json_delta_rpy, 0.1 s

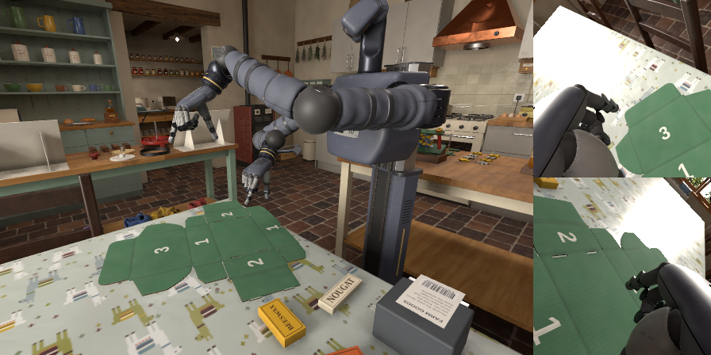R 420 -52 96, 15 10 -98, 81 56 18, 72, tips 15 -12 123, 16 105 124, 6 44 74, -10 40 66, -21 39 59. L 610 -30 317, 0 0 -100, -100 0 0, 72, tips 15 12 123, 16 -105 124, 6 -44 74, -10 -40 66, -21 -39 60. Base. Camera 699 728 433, -35 -88 -30, -93 38 -1

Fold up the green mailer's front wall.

{"right": {"position": {"x": -1.5, "y": 0.2, "z": -1.0}, "grip": 0.73, "thumb": {"thumb_x": 0.2, "thumb_y": 2.2, "thumb_z": 0.4}, "index": {"index_x": -0.1, "index_y": -2.7, "index_z": 0.1}}, "left": {"position": {"x": -2.2, "y": 1.2, "z": -7.1}, "rotation": {"roll": 0.0, "pitch": 0.0, "yaw": -1.7}, "grip": 0.73, "thumb": {"thumb_x": 0.0, "thumb_y": -2.7, "thumb_z": 0.4}, "index": {"index_x": -0.1, "index_y": 3.2, "index_z": 0.1}}}
